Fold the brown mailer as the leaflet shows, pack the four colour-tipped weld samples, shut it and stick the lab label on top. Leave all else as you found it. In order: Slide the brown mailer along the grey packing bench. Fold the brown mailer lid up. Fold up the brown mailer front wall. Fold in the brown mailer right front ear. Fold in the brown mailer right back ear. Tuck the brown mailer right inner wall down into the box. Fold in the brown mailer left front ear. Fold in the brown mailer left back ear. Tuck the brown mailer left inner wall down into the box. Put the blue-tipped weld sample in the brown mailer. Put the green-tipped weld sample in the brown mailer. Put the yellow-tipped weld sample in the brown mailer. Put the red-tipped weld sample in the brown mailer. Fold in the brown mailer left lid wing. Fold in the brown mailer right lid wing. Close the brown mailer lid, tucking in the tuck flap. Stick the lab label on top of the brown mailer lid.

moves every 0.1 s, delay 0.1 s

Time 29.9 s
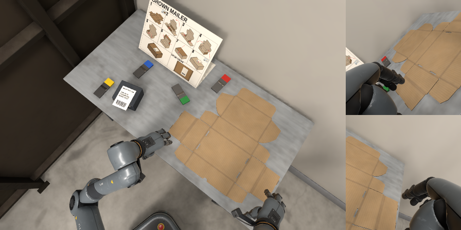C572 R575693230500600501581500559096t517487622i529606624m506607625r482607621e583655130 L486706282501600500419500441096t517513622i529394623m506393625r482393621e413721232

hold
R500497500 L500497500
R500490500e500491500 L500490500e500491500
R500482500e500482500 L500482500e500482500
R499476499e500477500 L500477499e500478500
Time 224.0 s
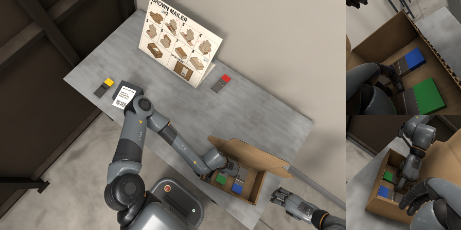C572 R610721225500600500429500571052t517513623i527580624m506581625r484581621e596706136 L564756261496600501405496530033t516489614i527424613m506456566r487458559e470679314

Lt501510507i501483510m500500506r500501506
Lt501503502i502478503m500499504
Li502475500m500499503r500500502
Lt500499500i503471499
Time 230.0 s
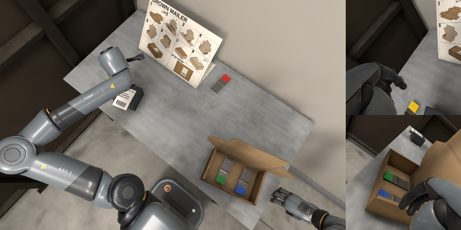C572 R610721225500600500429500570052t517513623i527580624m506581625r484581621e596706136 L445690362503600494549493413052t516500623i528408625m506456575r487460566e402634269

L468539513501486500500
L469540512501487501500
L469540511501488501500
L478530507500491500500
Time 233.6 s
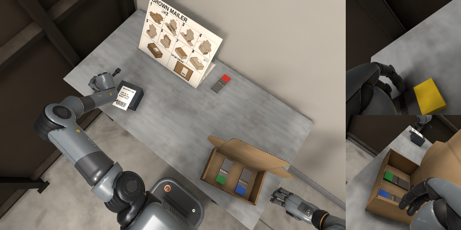C572 R610721225500600500429500570052t517513623i527580624m506581625r484581621e596706136 L408757373505600498588495452034t517488612i527420613m506456575r487460567e413648294

Lt500495496i500504496
hold
Li500505498
Lt500496499i500505500
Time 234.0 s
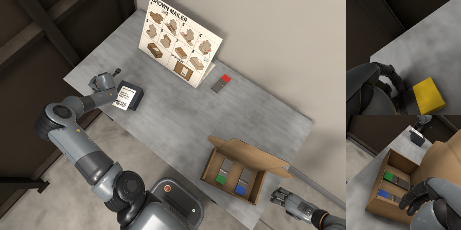C572 R610721226500600500429500570052t517513623i527580624m506581625r484581621e596706136 L409757373505600497588494452027t517484608i527424609m506456575r487460567e413648294

Lt500499500i500505500
L500501500t500497499i500503499m500500499
Lt501491498i500508497m500500497r500500497
L501502499t501485497i499513495
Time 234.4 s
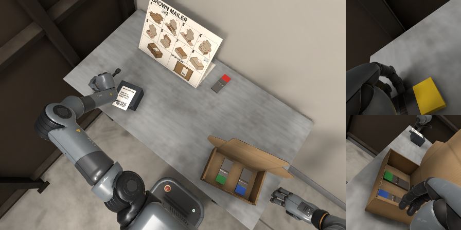C572 R610721225500600500429500570052t517513623i527580624m506581625r484581621e596706136 L409757373505600497588494452025t517482607i526427609m506456574r487460566e413649294

Lt501484497i499514495m500500497r500500497
L500502500t502484496i499515494m500500497r500500497
Lm500500497r500500497
L500503500m500500497r500500497
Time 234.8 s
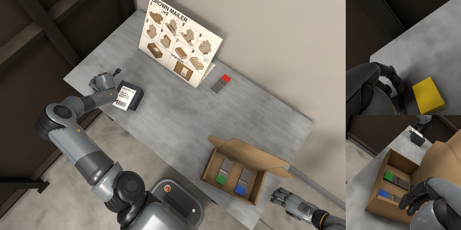C572 R610721225500600500429500570052t517513623i527580624m506581625r484581621e596706136 L409757373506600497588494452024t517481607i526426609m506456570r487460562e413649294

Lm500500497r500500497
L500502500
Lm500500497r500499497
hold
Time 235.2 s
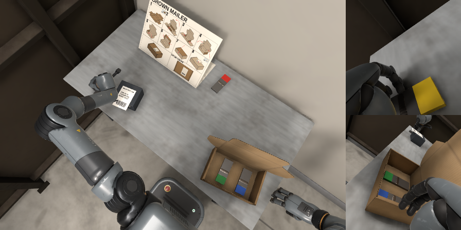C572 R610721225500600500429500570052t517513623i527580624m506581625r484581621e596706136 L409757373505600498588494452024t517481607i526426609m506456567r487459559e413649294

L500503500m500500497
Lm500499498r500499499
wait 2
L500498500
L500494500
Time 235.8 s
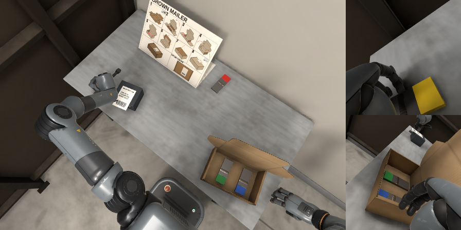C572 R610721225500600500429500570052t517513623i527580624m506581625r484581621e596706136 L409757372506600497588494452024t517481607i526426609m506455564r487458557e413649294

L500488500
L500482500
L499475499
L501468501
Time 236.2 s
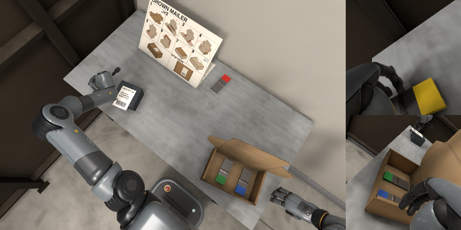C572 R610721226500600500429500570052t517513623i527580624m506581625r484581621e596706136 L409753372505600497588494452024t516481608i526427609m506455564r487458557e411645291

L509461509500507500500
L519457516499514500500
L525454516500516501500
L528455512500517500500
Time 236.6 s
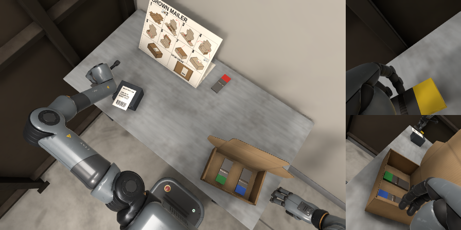C572 R610721226500600500429500570052t517513623i527580624m506581625r484581621e596706136 L414736377505600496581494441024t516481608i526427609m506455564r487458557e409641286

L529455506500517500500
L531455501500516500500
L532457497500514500500
L534458494500514500500
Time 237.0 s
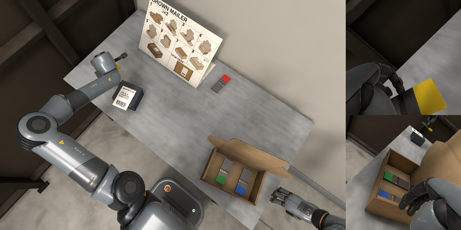C572 R610721226500600500429500570052t517513623i527580624m506581625r484581621e596706136 L427717379503600496564495423024t516481608i526427609m506455564r487458557e407637281

L535460490500514500500
L536461487500513499500
L536463484499513499500e495500491
L537464482499513500500
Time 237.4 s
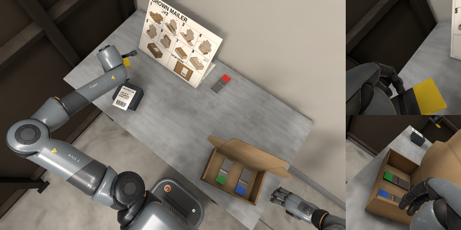C572 R610721226500600500429500570052t517513623i527580624m506581625r484581621e596706136 L442701374503600495547495412024t516481608i526427609m506455564r487458557e405635276

L537465481500512500500
L537467479500511500500
L538467477499511500500
L537468475499511500500
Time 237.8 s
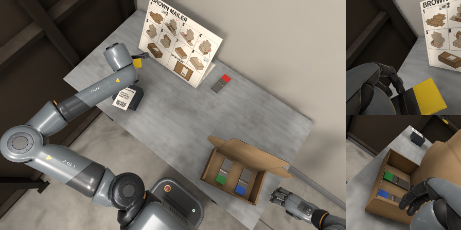C572 R610721226500600500429500570052t517513623i527580624m506581625r484581621e596706136 L458687366501600495530495405024t516481608i526427609m506455564r487458557e404634274

L537470474500511499500
L537471473500510499500
L538472472499510500500
L538473471499510500500
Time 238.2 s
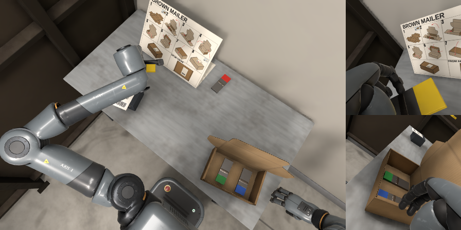C572 R610721226500600500429500570052t517513623i527580624m506581625r484581621e596706136 L473674354500600495515495401024t516481608i526427609m506455564r487458557e405634276

L538475471499510499500
L538475470499510499500
L538476469500510500500
L539478467500510500500
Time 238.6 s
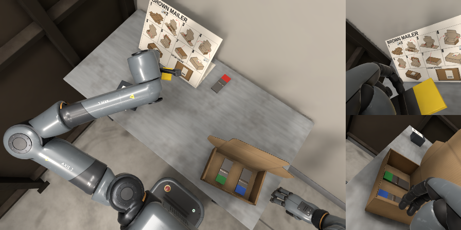C572 R610721226500600500429500570052t517513623i527580624m506581625r484581621e596706136 L489664341500600495499495400024t516481608i526427609m506455564r487458557e408634282

L539479467499510499500
L538479467499510499500
L537481466499510500500
L537482465500510500500e526494523
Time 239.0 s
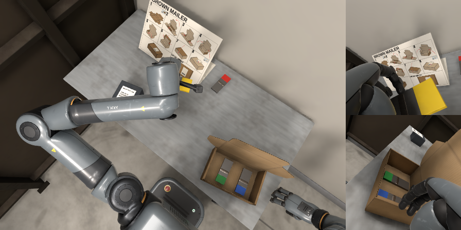C572 R610721226500600500429500570052t517513623i527580624m506581625r484581621e596706136 L505655327499600495484495401024t516481608i526427609m506455564r487458557e417634292

L538483465500511500500t504484495i499515495r500499500
L538484464500511500500
L537486463499511500500
L537487463499511499500
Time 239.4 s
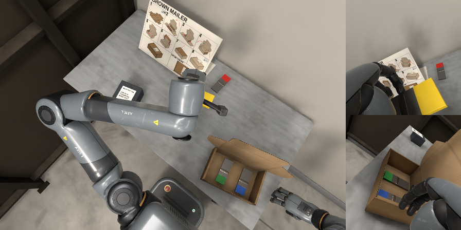C572 R610721226500600500429500570052t517513623i527580624m506581625r484581621e596706136 L521649311497600495469495405024t517481609i526427609m506455564r486457557e431630301

L537489463499511499500
L537490462500511499500
L537492462500512500500
L536494462500512500500e539488505
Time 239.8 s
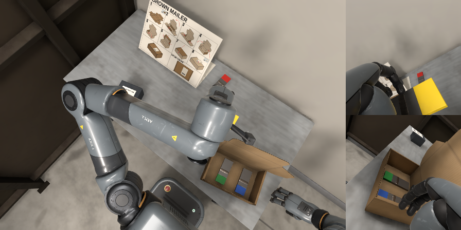C572 R610721226500600500429500570052t517513623i527580624m506581625r484581621e596706136 L537644295497600496453495412024t517481609i526427609m506455564r486457557e449626306

L536497461500513499500e538489502
L535500461500514499500e539492501
L535504461499514500500e539494500
L535507461499515500500
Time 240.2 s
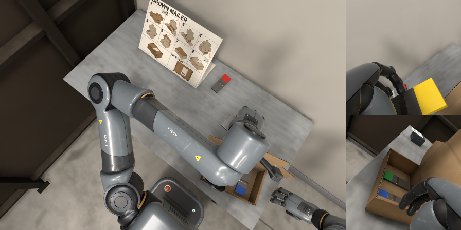C572 R610721225500600500429500570052t517513623i527580624m506581625r484581621e596706136 L553644278496600496437495423024t517481609i526427609m506455564r486457557e466622306

L534512462500516499500
L531517464500517499500
L528523467500518499500
L524528470500519499500
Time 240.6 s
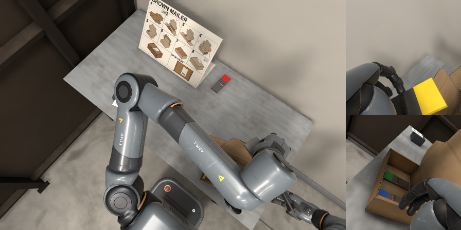C572 R610721225500600500429500570052t517513623i527580624m506581625r484581621e596706136 L567651261495600498420494441024t517481609i526427609m506455564r486457557e482623305

L520534475499519499500
L515539481499518500500e512518505
L510543486500518500500
L505547491500519499500
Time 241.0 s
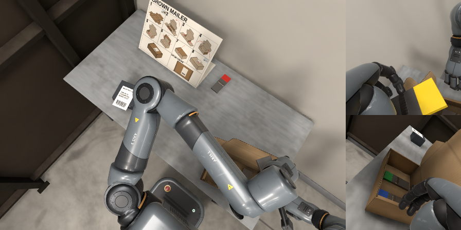C572 R610721225500600500429500570052t517513623i527580624m506581625r484581621e596706136 L575666251494600499407494465024t517481609i526427609m506455564r486457557e489631306

L501550496499519499500
L497552501499517499500
L493552506500516499500e485530512
L490552508500515500500e482529511
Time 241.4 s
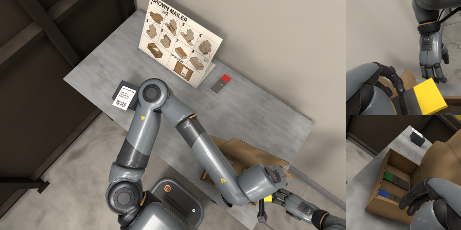C572 R610721226500600500429500570052t517513623i527580624m506581625r484581621e596706136 L575688249494600500401494491024t517481609i526427609m506455564r486457557e486645312

L488550510500515500500e479529510
L488546511500513500500e478527509
L492528508500508500500e487517504
L496509503e493504502
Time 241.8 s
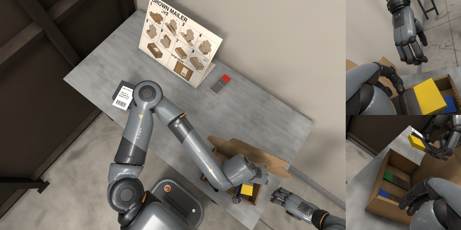C572 R610721226500600500429500570052t517513623i527580624m506581625r484581621e596706136 L570709253494600501401494511024t517481609i526427610m506455564r486457557e479655315

hold
hold
hold
hold
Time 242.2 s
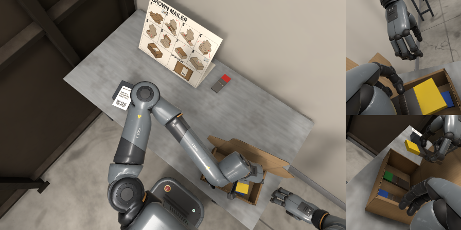C572 R610721225500600500429500570052t517513623i527580624m506581625r484581621e596706137 L570710253495600501401494512024t517481609i526427610m506455564r486457557e478655315

hold
hold
L500498500
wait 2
L493519507500505500500
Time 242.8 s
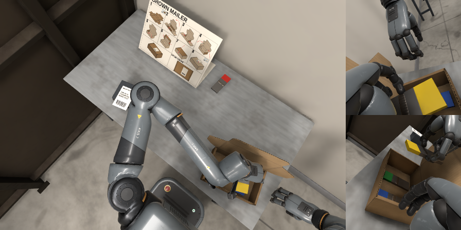C572 R610721225500600500429500570052t517513623i527580624m506581625r484581621e596706137 L570710254494600501401494512024t517481609i526427610m506455564r486457557e478655315

L487540514500510500500
L483549517499512500500
L483544516500511500500e478518501
L489526509500507500500e488509500
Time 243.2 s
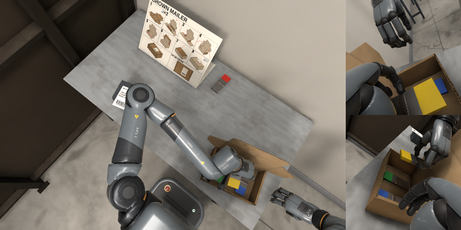C572 R610721226500600500429500570052t517513623i527580624m506581625r484581621e596706136 L565726260495600502403495526024t517481609i526427610m506455564r486457557e469664316

L496508502e496501500
Le500499500
hold
L500501500
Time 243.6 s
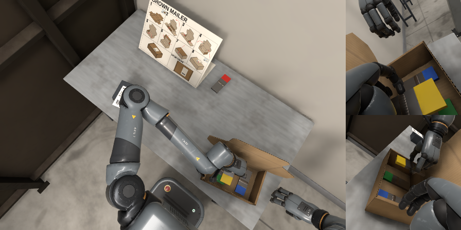C572 R610721225500600500429500570052t517513623i527580624m506581625r484581621e596706136 L563731261495600502405495530024t517481609i526427610m506455564r486457557e468664316

L500515500
L500531500
L500538500
L500537500
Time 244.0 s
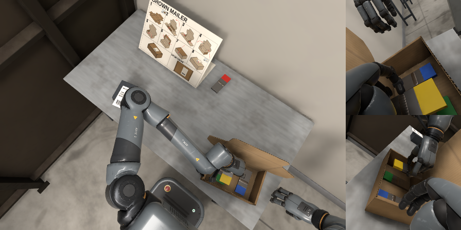C572 R610721225500600500429500570052t517513623i527580624m506581625r484581621e596706136 L563740261495600502405494529024t517481609i526427610m506455564r486457557e469672316

L500529499
L499521499e502512497
L499515499
L500511500
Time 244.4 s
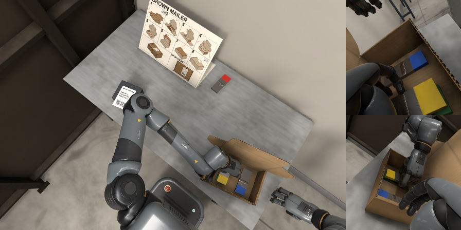C572 R610721226500600500429500570052t517513623i527580624m506581625r484581621e596706136 L563752261495600502405494529024t517481609i526427610m506455564r486457557e469679314

L500506500
hold
hold
hold
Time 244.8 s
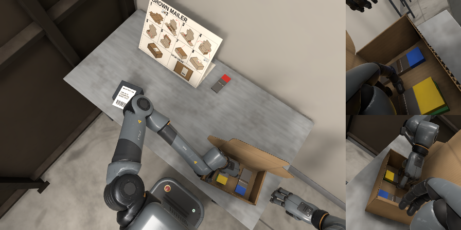C572 R610721225500600500429500570052t517513623i527580624m506581625r484581621e596706136 L563753261495600502405495529024t517481607i526427610m506455564r486457557e470679314

L500499500
hold
hold
hold
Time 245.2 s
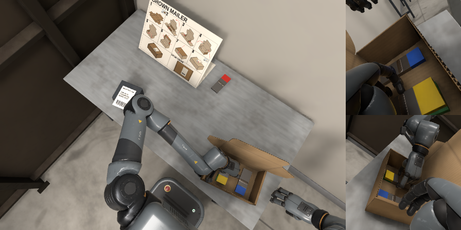C572 R610721225500600500429500570052t517513623i527580624m506581625r484581621e596706136 L563753261495600502405494529024t517481608i526427610m506455564r486457557e470679314

L500499500
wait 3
L500499500
hold
hold
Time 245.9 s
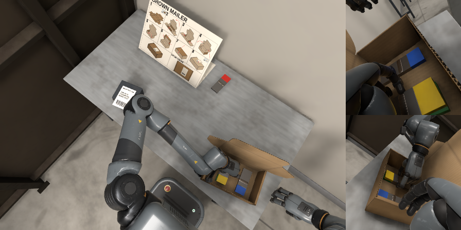C572 R610721225500600500429500570052t517513623i527580624m506581625r484581621e596706136 L563753261495600502405495529024t517481608i526427610m506455564r486457557e469679314

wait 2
R500481502500507500500 L500500500t501491498i499508497
R501463504500515500500 Lt500499500i500501500
R500457505500517500500 Lt500501500i500499500
R500458506500517500500 Lt500502500i500498500
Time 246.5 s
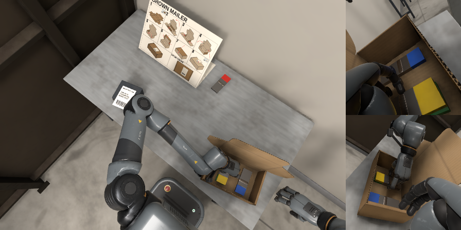C572 R610709227500600500442500581052t517513623i527580624m506581625r484581621e599703137 L564753261495600502405495529025t517482608i526426610m506455564r486457557e469679314

R501460507500517500500 L499498500t500503500i500498500
R501462508500518500500 L499495500t500503500i500497500
R501463508500517500500 L500485501t500507506i501492504m500501504r500501503
R502464509500517500500 L500474500t500511512i501488512m500500506r500502506
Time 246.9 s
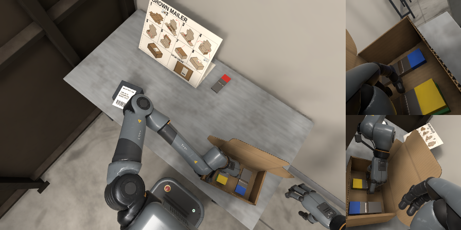C572 R611691230500600500465500594052t517513623i527580624m506581625r484581621e605697140 L563750261495600502405495529032t517486610i527421611m506455564r486457557e469677315

R502465509500517500500 L500464500t500514514i501489514m500500506r500503507
R502466510500517500500 L500459500t500509509m500500506r500501506
R502467511500517500500 L500461500i500496503m500501505r500500504
R502467511500518500500 L498465498m500501504
